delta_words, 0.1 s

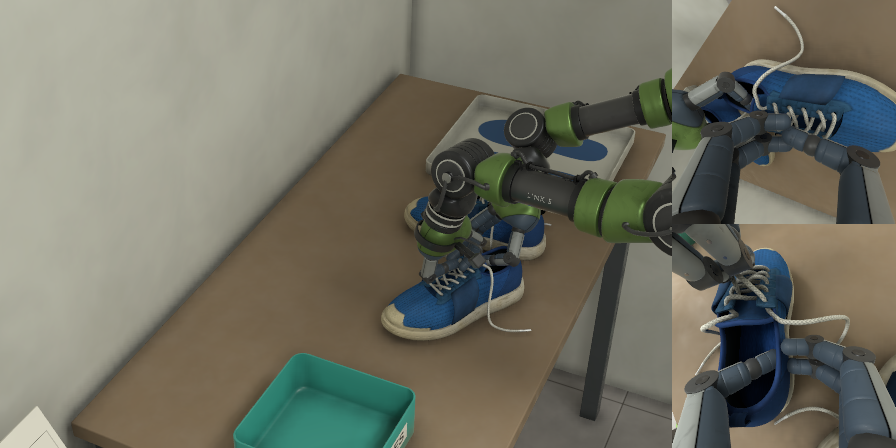R 223 1158 1477, -58 74 -33, -49 0 87, 1, tips 0 -10 128, 12 6 129, -12 9 130. L 186 1116 1418, 28 87 41, -77 46 -44, 0, tips 0 7 126, 12 -2 131, -12 3 128. Base. Camera 1213, -1 59 81, 100 1 0

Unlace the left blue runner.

R right 2 down 7 near 1 tipaway 0 close 1t500515489i500490494m500488494 L up 2 near 6 tipaway 0t500488492i500513491m500508494 B500500500
